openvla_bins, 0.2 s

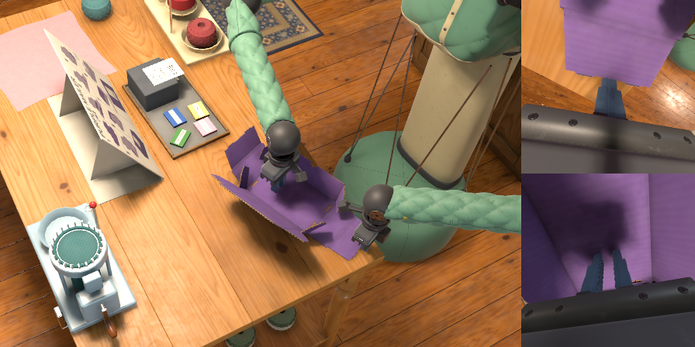R 47 32 1985, -5 59 81, -63 60 -48, 16. L 277 191 1891, -6 58 81, 63 -61 48, 0. Base. Camera 1641, 6 -58 -81

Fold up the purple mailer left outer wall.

128 128 128 128 128 128 37 127 122 123 128 128 128 0 128 128 128
